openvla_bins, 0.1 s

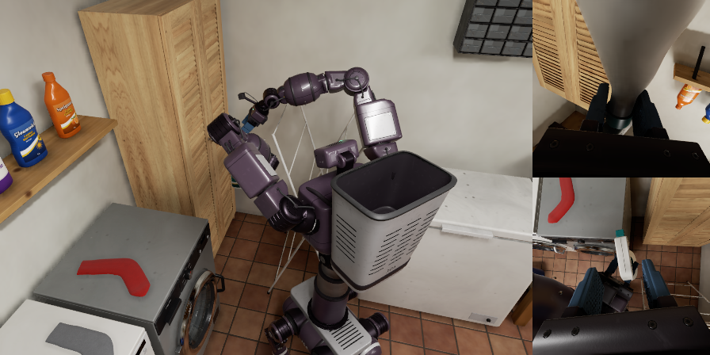R -89 -227 1559, -64 61 47, 2 -61 80, 52. L -122 -121 1642, -79 -37 50, -62 48 -62, 33. Camera 1299, -1 -80 -61

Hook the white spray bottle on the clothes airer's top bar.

127 133 132 128 128 128 140 128 128 128 128 128 128 0
